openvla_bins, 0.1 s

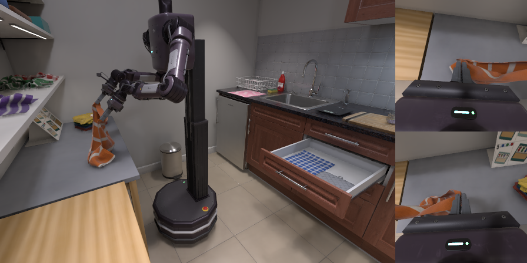R -631 -187 1196, -60 80 -5, -47 -30 83, 2. L -496 -69 993, -62 78 -1, -47 -37 80, 2. Base. Camera 1356, -2 -92 -39

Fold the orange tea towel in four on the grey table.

127 118 119 128 128 128 0 127 117 118 128 128 128 1 128 128 128
